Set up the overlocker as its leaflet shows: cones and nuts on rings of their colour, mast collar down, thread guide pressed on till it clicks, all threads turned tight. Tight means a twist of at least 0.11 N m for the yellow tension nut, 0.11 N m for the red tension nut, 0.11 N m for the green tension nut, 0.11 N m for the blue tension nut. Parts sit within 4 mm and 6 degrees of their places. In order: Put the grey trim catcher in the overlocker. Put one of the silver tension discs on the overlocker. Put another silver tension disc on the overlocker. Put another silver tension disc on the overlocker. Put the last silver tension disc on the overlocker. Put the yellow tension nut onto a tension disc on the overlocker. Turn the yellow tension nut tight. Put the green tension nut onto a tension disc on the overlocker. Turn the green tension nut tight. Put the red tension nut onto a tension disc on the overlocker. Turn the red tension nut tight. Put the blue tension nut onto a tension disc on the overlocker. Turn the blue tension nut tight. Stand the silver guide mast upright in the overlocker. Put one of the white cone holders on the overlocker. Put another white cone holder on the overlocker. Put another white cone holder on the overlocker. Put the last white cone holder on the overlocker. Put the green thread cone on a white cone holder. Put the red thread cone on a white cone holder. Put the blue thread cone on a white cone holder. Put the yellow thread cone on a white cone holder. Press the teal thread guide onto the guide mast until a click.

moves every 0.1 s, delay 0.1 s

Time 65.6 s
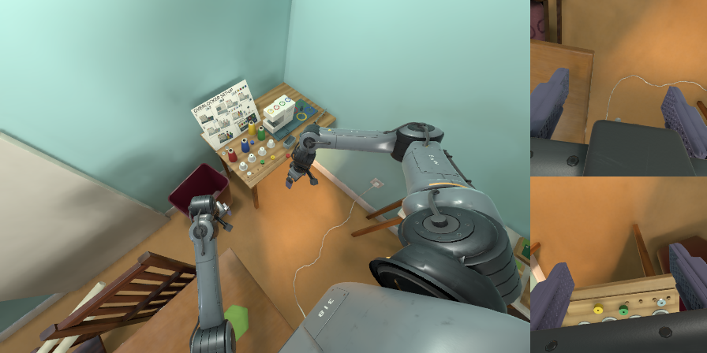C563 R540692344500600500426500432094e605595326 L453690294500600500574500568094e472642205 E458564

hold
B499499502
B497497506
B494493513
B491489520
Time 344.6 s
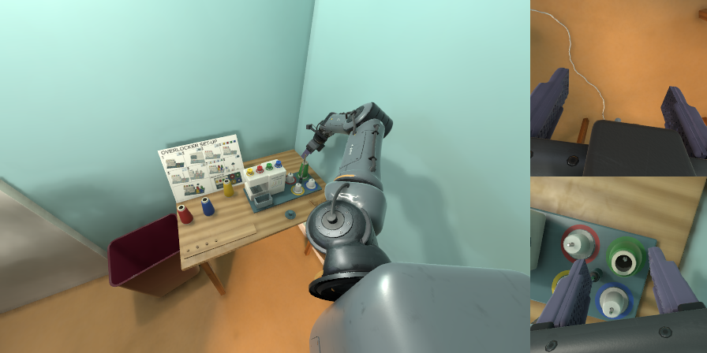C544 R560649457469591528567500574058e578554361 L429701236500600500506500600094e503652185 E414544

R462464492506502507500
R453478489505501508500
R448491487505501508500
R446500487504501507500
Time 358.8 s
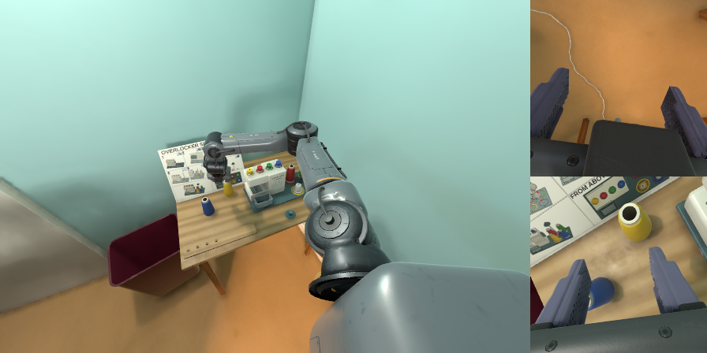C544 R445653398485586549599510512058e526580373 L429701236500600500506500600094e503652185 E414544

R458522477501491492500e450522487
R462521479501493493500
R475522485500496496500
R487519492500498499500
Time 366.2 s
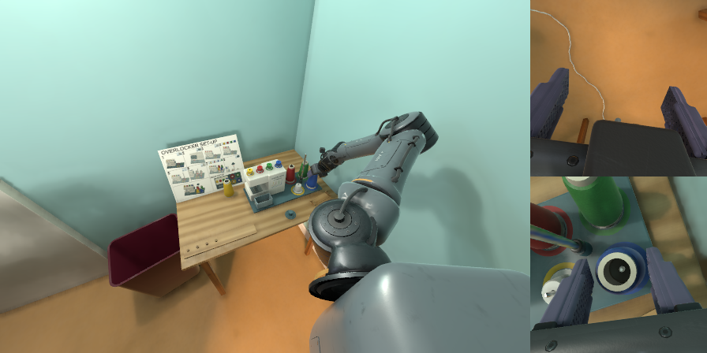C544 R572674436488587549597500523053e594560350 L429701236500600500506500600094e503652185 E414544

hold
R500486500
R498472499500500500505e505483491
R487466494
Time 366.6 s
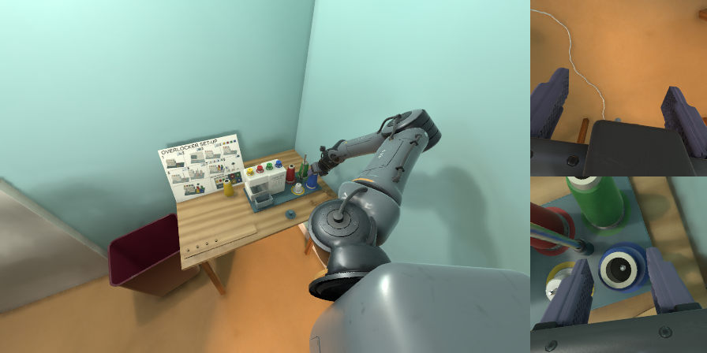C544 R572668436488587549597500523058e596556349 L428701236500600500506500600094e503652185 E414544

R474466487500501500500
R463470482500502500500
R456475479
R454479478499502500500e495486498
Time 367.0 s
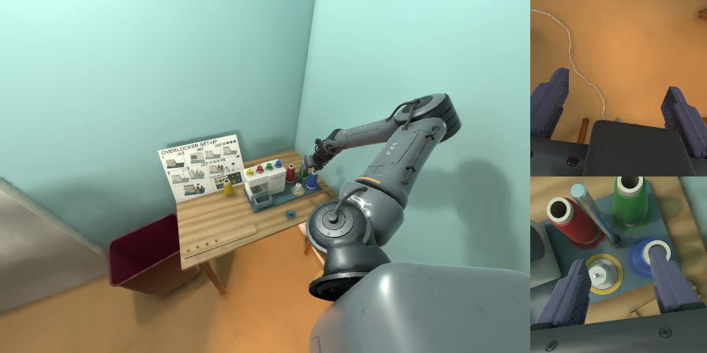C544 R557655428489586549598500522058e595545345 L428701236500600500506500600094e503652185 E414544

R454480478499502500500
R453480477500502500500
R453481478500502500500
R452483480
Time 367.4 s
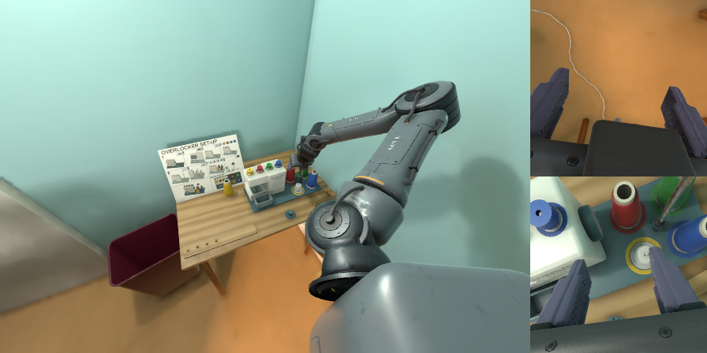C544 R537645418491587549598500518058e590540347 L428701236500600500506500600094e503652185 E414544

R450484482499502500500e482500516
R449487485500502500500
R447489490500502500500
R446493495500502500500
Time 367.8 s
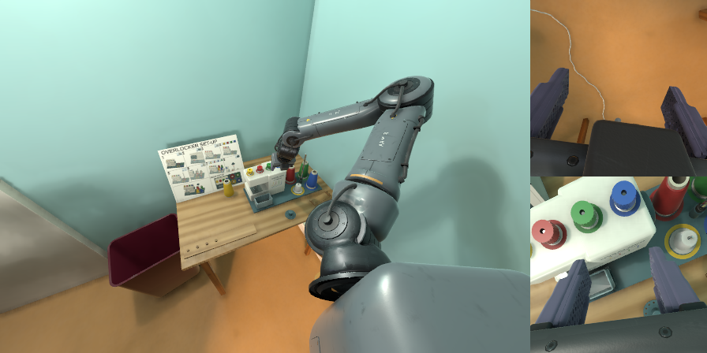C544 R514639411492587549599500516058e580541355 L429701236500600500506500600094e503652185 E414544

R445496499500502500500
R445500503500502500500
R445502507500502500500
R445504511500502500500e456536523
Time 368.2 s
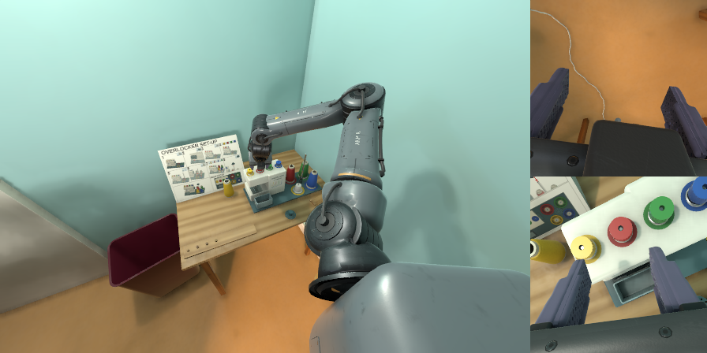C544 R490639412494587549599500513058e561550367 L429701236500600500506500600094e503652185 E414544

R446506513500502500500e453543520
R447509513501502500500
R448513512501502500500
R451520511500502500500
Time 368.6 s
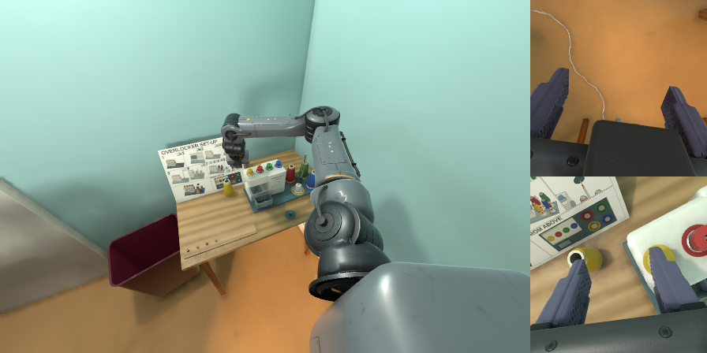C544 R466643417495587549600500509058e540570374 L429701236500600500506500600094e503652185 E414544

R456528511500502500500
R467537509
R478542506502501500500
R489536504
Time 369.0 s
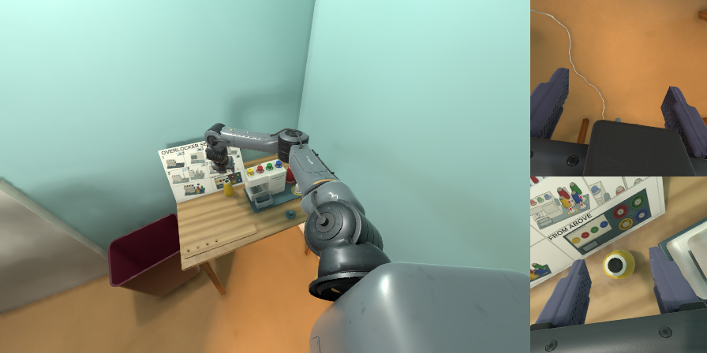C544 R451658421497587549600500506058e523586371 L428701236500600500506500600094e503652185 E414544

R496526502
R499513502
hold
hold
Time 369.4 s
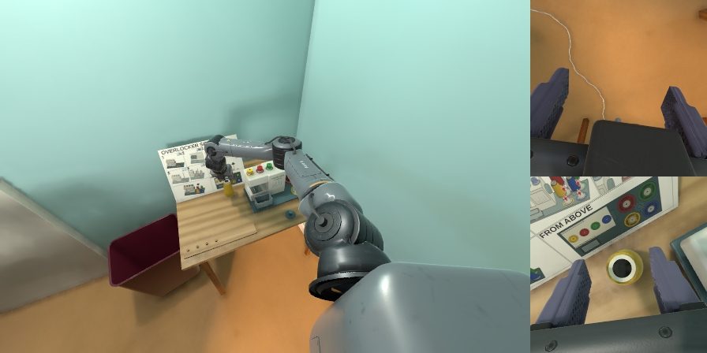C544 R450666421497587550600500506058e522589371 L428701236500600500506500600094e503652185 E414544

hold
R501510500
R501519500
R500524500
R500524500
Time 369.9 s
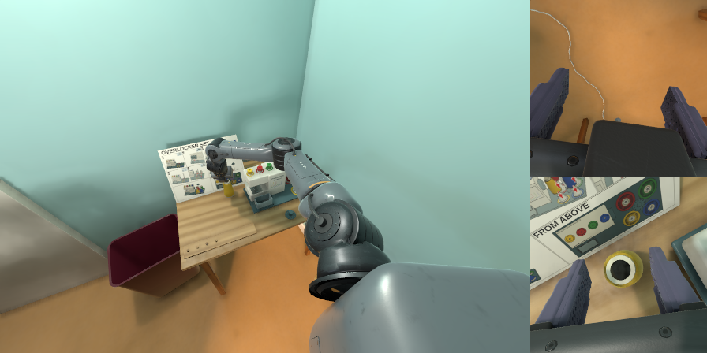C544 R450671421497587550600500506058e521591370 L429701236500600500506500600094e503652185 E414544

R500520500
R500514500
R500507500
R500502500
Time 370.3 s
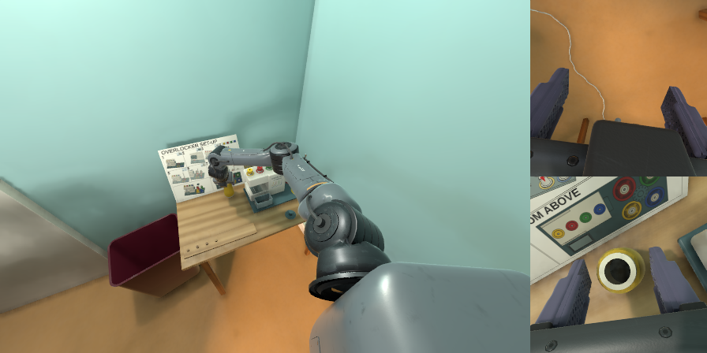C544 R450679421497587550600500507058e520594369 L429701236500600500506500600094e503652185 E414544

hold
R500500500500500500460
R500500500500501500460
R500500500500500500460
R499500500500500500460
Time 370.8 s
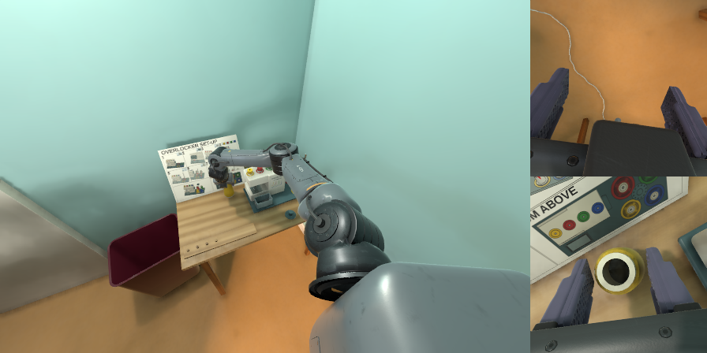C544 R450679421497587550600500506044e520594369 L428701236500600500506500600094e503652185 E414544

R500500500500500500490
R500500500500500500490
R500500500500500500490
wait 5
R500487500
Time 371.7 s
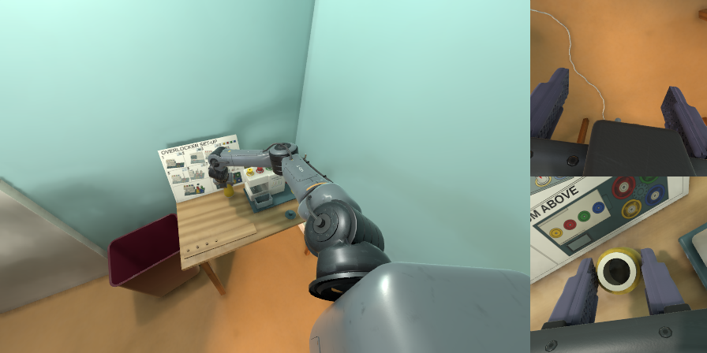C544 R450679421497587550600500506043e520594369 L429701236500600500506500600094e503652185 E414544

R500472500499500501500
R500459501497499503500
R499452500496499504500
R499448499495499505500
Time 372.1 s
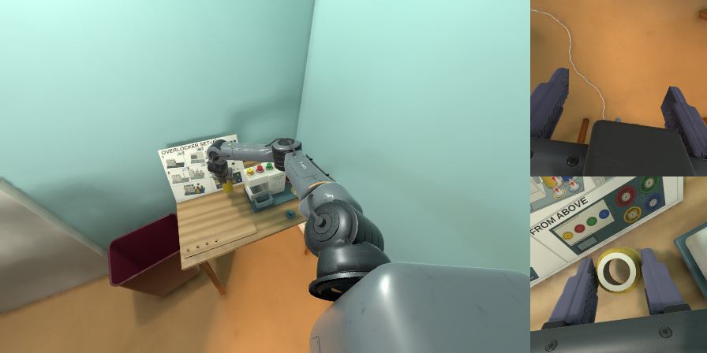C544 R450666421494588548600503507043e524586372 L428701236500600500506500600094e503652185 E414544

R499447499495499505500
R502447499495499505500
R507448499495498505500
R515450500495498505500
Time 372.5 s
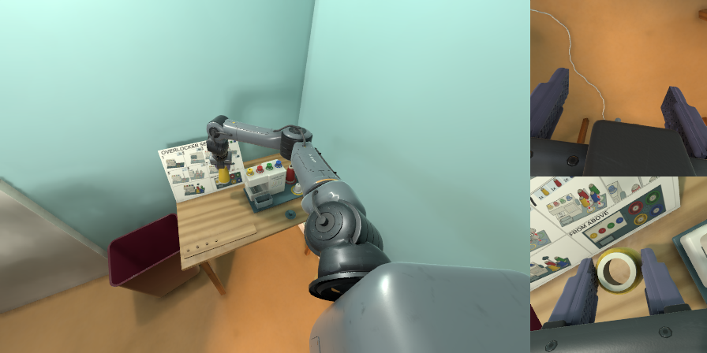C544 R450642420486590541599511508043e531577373 L428701236500600500506500600094e503652185 E414544

R524454501495499505500
R533462501495499505500
R541470501495499505500
R547478502496499504500e550453486
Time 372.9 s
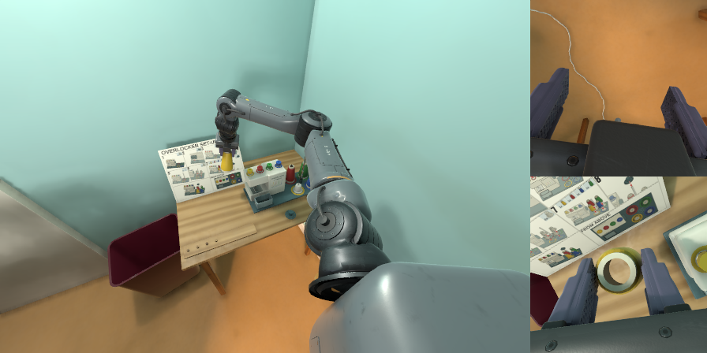C544 R462624421479591534598519509043e548562372 L428701236500600500506500600094e503652185 E414544

R551484502497499503500e549458481
R553490502e546470479
R553493502499499501500e543481479
R553495502e540487479
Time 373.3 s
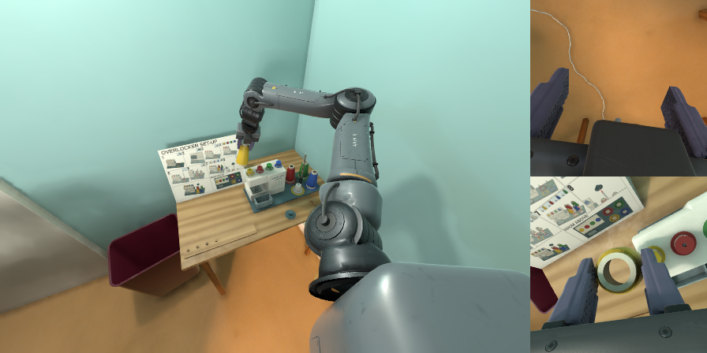C544 R484618422475592531597523510043e568548364 L429701236500600500506500600094e503652185 E414544

R554497502500500499500
R554500503501501498500
R554502504502501498500e533501479
R554505503503501497500e531503479
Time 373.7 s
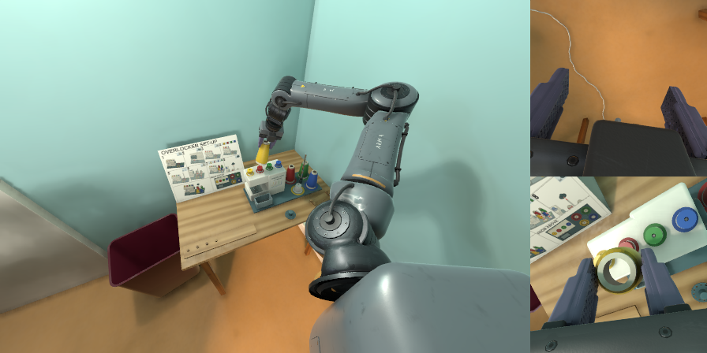C544 R508617423476592532597522510043e584545354 L429701236500600500506500600094e503652185 E414544

R554507503503501496500e527499478
R553511504504501495500
R550517504504501495500
R546525503505502495500
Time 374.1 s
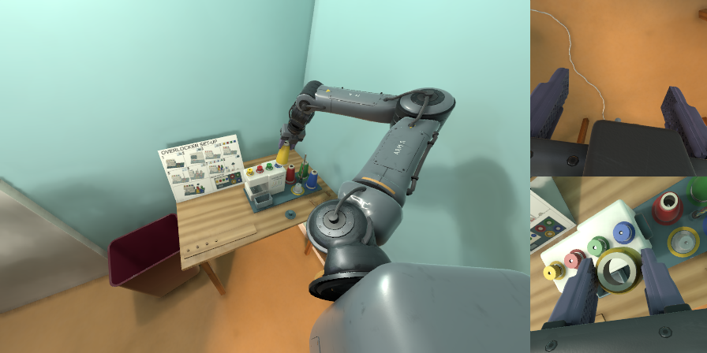C544 R532621425482591537598515509043e595545345 L429701236500600500506500600094e503652185 E414544

R541532503505502495500
R531540502505501495500
R522546502505502494500
R513548501505502494500
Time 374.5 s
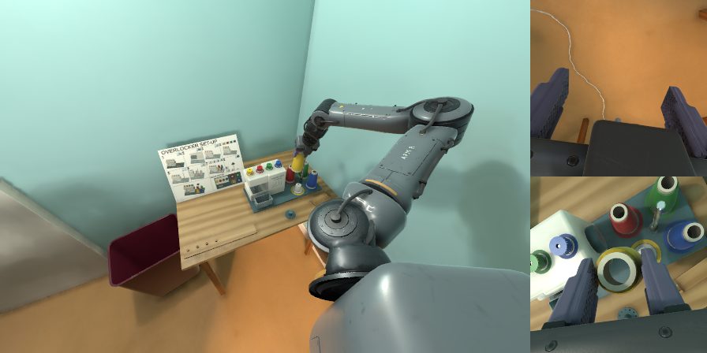C544 R548637426490589544599507508043e599550343 L429701236500600500506500600094e503652185 E414544

R507545501505501495500
R502536501503501497500
R500524501502501499500
R500512501
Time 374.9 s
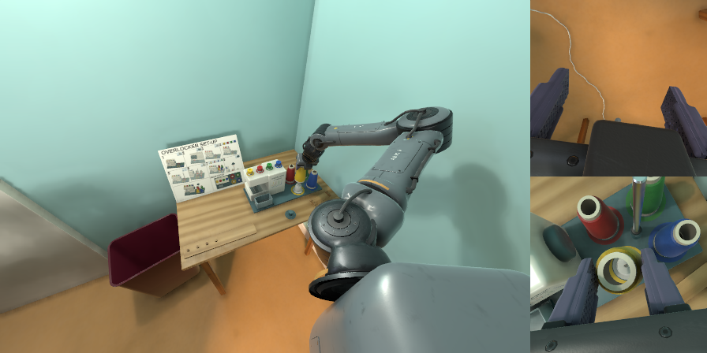C544 R551655427497587549600500506043e597555347 L429701235500600500506500600094e503652185 E414544

hold
hold
R499499500
hold
hold
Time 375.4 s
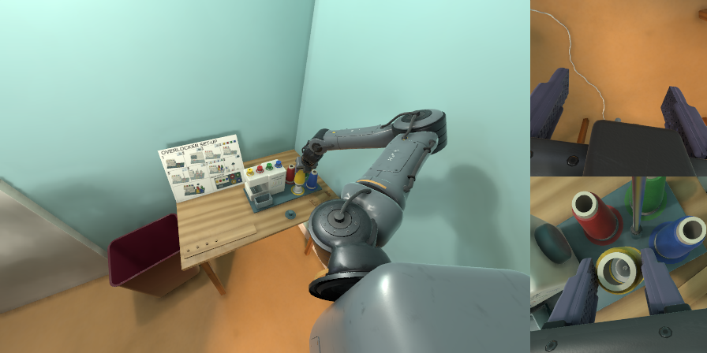C544 R551657427497587550600500506043e597556347 L428701236500600500506500600094e503652185 E414544

R500508500
R500517500
R500521500
R500522500
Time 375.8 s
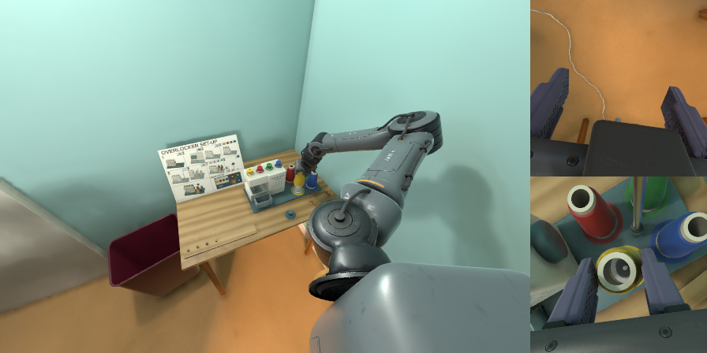C544 R551663427497587550600500506043e596558349 L428701236500600500506500600094e503652185 E414544

R500522500e497514506
R500521500e497512505
R500517500e497508504
R500512500500500500510e498507503
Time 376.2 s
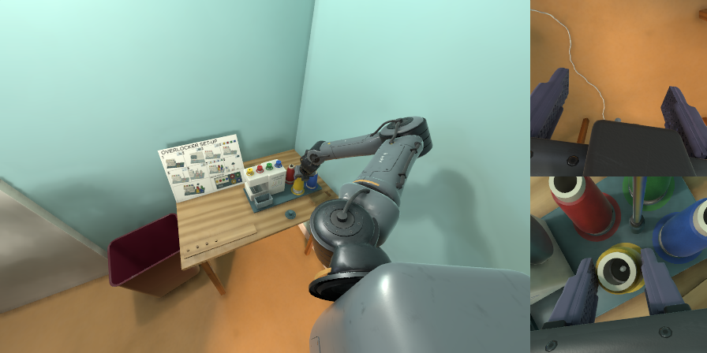C544 R551672427497587550600500506043e594563351 L429701236500600500506500600094e503652185 E414544

hold
R500501500
hold
hold
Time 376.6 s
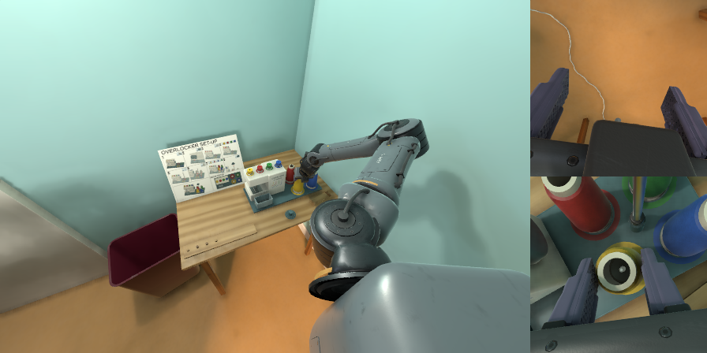C544 R551674427497587550600500506053e594564352 L429701236500600500506500600094e503652185 E414544

hold
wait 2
R500488500
R499476498499500500482
R497471489496502501500
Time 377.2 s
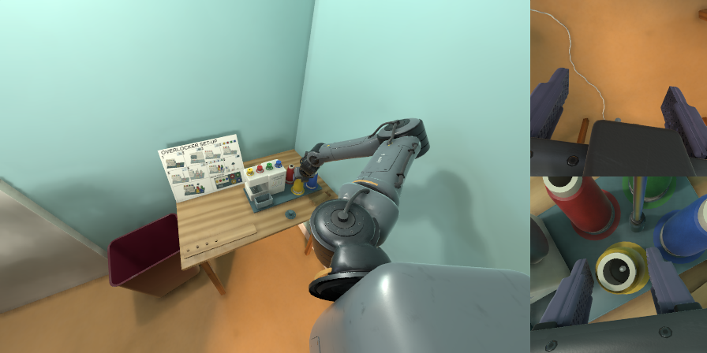C544 R551670426497587550600500506053e595561350 L428701236500600500506500600094e503652185 E414544

R492474477493504502500
R488491465489507502500e503495496
R485509458486509502500
R484519457485509502500
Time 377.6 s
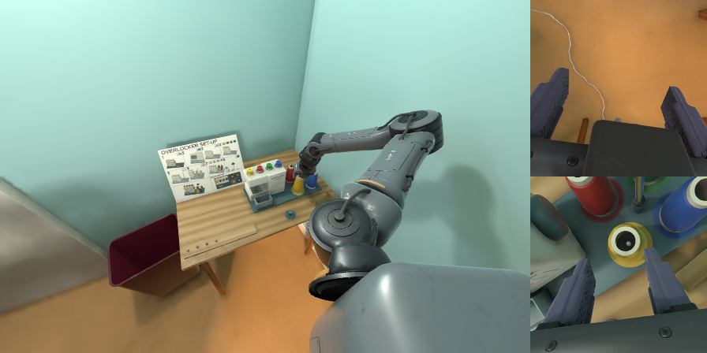C544 R547663415498592539600503498036e596558348 L429701236500600500506500600094e503652185 E414544

R485523459484509502500
R486526460484510502500e490513512
R487527461485510501500e490517512
R487528462486509500500
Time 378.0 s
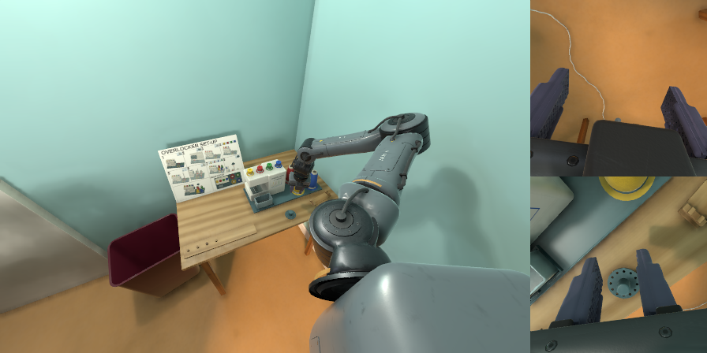C544 R541674397499599517598504482035e592563353 L429701236500600500506500600094e503652185 E414544

R489528467488508500500
R493525478491505500500
R496520489495502500500
R499511496498501500500
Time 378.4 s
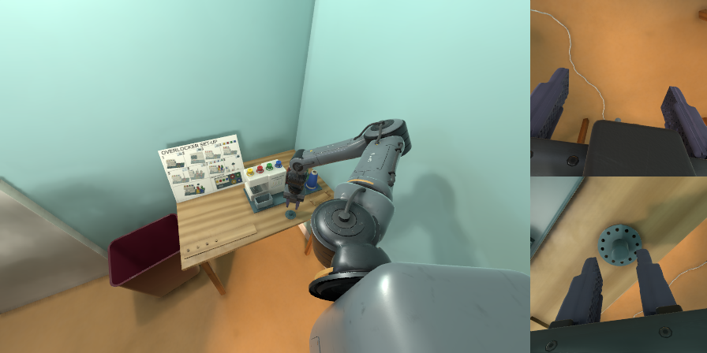C544 R537686384500600501596500472035e586568358 L428701236500600500506500600094e503652185 E414544

hold
hold
R500508501
R500517501
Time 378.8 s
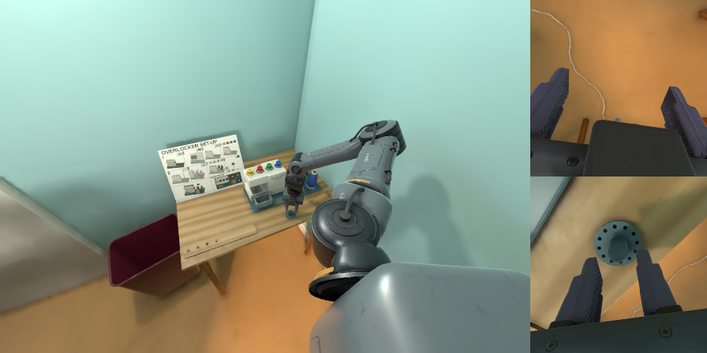C544 R537688384500600500596500472035e585569359 L429701236500600500506500600094e503652185 E414544

R500521500e494510505
R500521500e493512505
R500517501
R500511500
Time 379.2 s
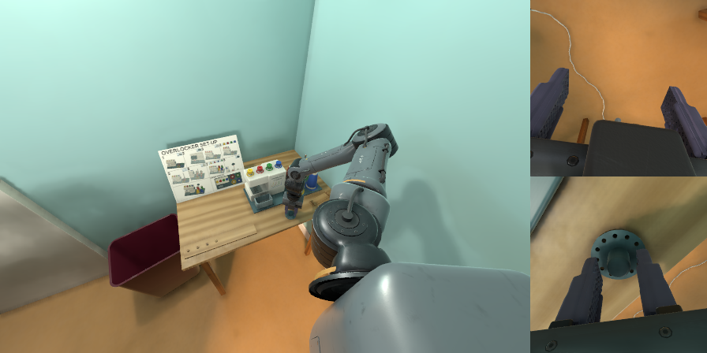C544 R537697384500600500596500472035e582574361 L429702236500600500506500600094e503652185 E414544

R500505500
R500502500
hold
R500500500500500500464
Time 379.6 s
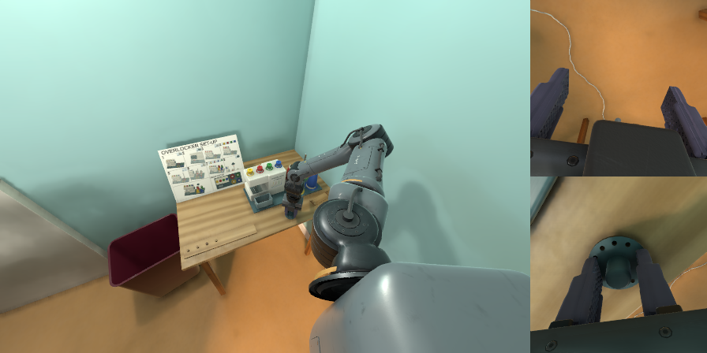C544 R537699384500600500596500472035e581574362 L429701236500600500506500600094e503652185 E414544

hold
hold
hold
hold
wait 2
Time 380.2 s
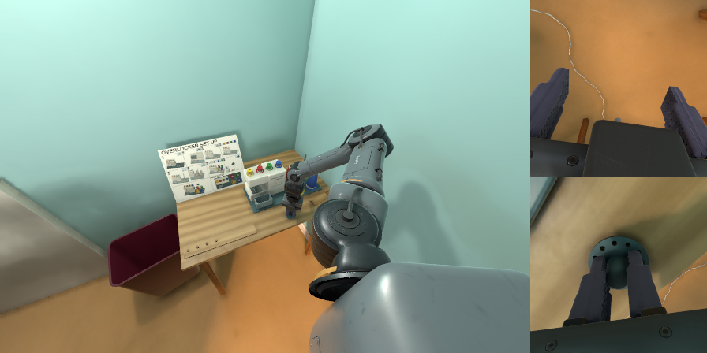C544 R537699384500600500596500472020e581574362 L429701236500600500506500600094e503652185 E414544

hold
R500489500
R500476502
R504466510500501500500
R507460518500502500500e513486490
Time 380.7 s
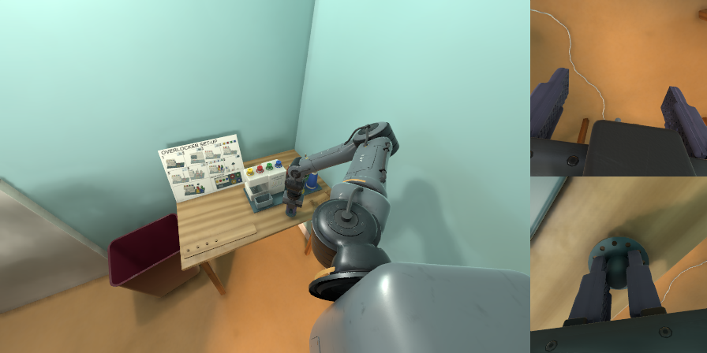C544 R537689386500600500596500471020e585569359 L428701236500600500506500600094e503652185 E414544

R509459524500503500500e511487491
R510459527500503500500e507486493
R511459528500503500500e505486494
R511460528500503500500e502487496
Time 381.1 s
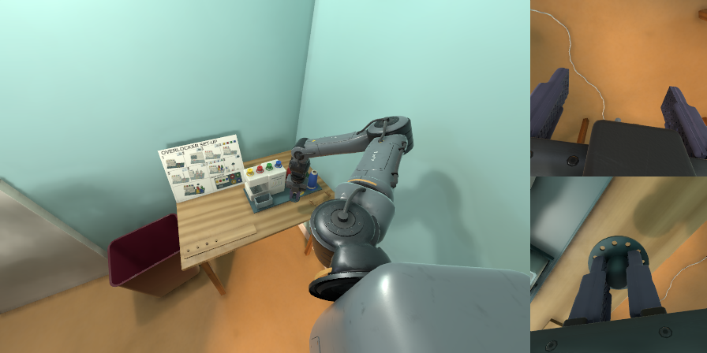C544 R541671397500600501594501467020e589563356 L428701236500600500506500600094e503652185 E414544

R511460528499503500500e498487499
R510460529499503499500e494487502
R510460530500503499500e493485502
R511461530500503500500e487476503
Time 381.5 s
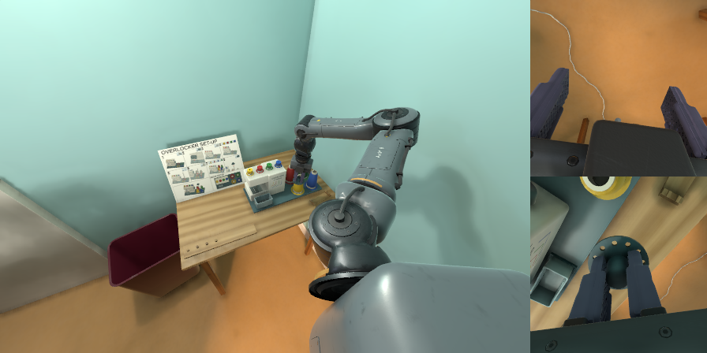C544 R546653410500600500593500463020e587556356 L428701236500600500506500600094e503652185 E414544

R512463530500503500500e481470504
R511464533500503500500e477474506
R512468536500503500500e474483510
R514474539500503500500e468488513
